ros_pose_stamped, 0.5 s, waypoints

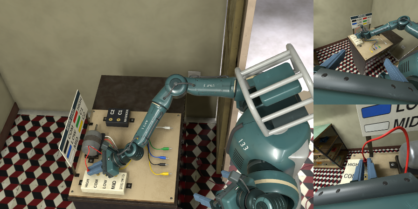R 692 24 54, 86 18 -47, 21 -98 1, 10. L 225 239 372, 67 -53 -52, -67 -74 -11, 110. Base. Camera 278 816 1398, 10 -65 -75, -99 -10 -5
right_pose: {position: {x: 0.6919, y: 0.0239, z: 0.0545}, orientation: {x: -0.852, y: -0.093, z: -0.513, w: 0.049}}
right_gripper: {position: 0.0102}
left_pose: {position: {x: 0.2251, y: 0.2388, z: 0.3724}, orientation: {x: 0.805, y: -0.338, z: 0.470, w: 0.131}}
left_gripper: {position: 0.1100}
base: {forward: 0.0000, left: 0.0000, turn_left: 0.000}

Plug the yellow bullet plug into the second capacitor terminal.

right_pose: {position: {x: 0.6919, y: 0.0239, z: 0.0545}, orientation: {x: -0.852, y: -0.092, z: -0.513, w: 0.050}}
right_gripper: {position: 0.0212}
left_pose: {position: {x: 0.2249, y: 0.2387, z: 0.3724}, orientation: {x: 0.805, y: -0.338, z: 0.470, w: 0.131}}
